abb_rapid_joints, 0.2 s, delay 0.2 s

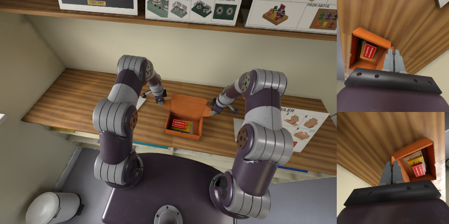R joints 1 42 22 86 17 24 -88, 519 -171 185, 12 12 -99, -94 33 -7, 7. L joints 0 38 31 78 15 27 -86, 523 166 185, 12 -11 -99, 95 31 8, 6. Torso joints 885. Base. Head 12 58. Camera 12 14 907, 52 11 -85, 21 -98 0
T_ROB_R: MoveAbsJ [1.1,42.1,22.2,85.7,17.2,24.1,-87.5], vmax, fine, tool0;
T_ROB_R: g_MoveTo 7.4;
T_ROB_L: MoveAbsJ [0.3,38.1,31.5,77.8,14.7,26.6,-85.7], vmax, fine, tool0;
T_ROB_L: g_MoveTo 6.4;
Set_torso [885.1];
Set_base [0.0,0.0,0.0];
Set_head [11.8,57.7];

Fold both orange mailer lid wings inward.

T_ROB_R: MoveAbsJ [-0.5,39.4,23.5,90.6,18.5,18.7,-70.9], vmax, fine, tool0;
T_ROB_R: g_MoveTo 7.9;
T_ROB_L: MoveAbsJ [-1.3,35.2,32.9,82.9,15.4,21.3,-68.4], vmax, fine, tool0;
T_ROB_L: g_MoveTo 4.4;
